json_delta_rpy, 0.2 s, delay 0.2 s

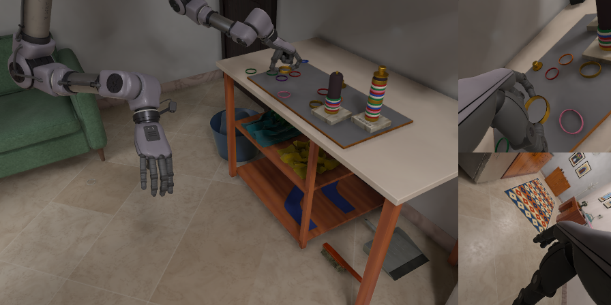R 298 -288 765, -8 -23 -97, 89 -46 3, 96, tips 15 -12 123, 26 105 124, 5 106 125, -16 106 122, -40 102 103. L 294 442 760, 1 1 -100, -66 -75 -1, 28, tips 15 -17 109, 24 -76 110, 5 -43 67, -12 -41 60, -27 -39 55. Base. Camera 855 -779 1363, -45 66 -59, 84 54 -4

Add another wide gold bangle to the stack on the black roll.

{"left": {"position": {"x": 44.0, "y": -8.7, "z": 13.9}, "grip": 0.14}}
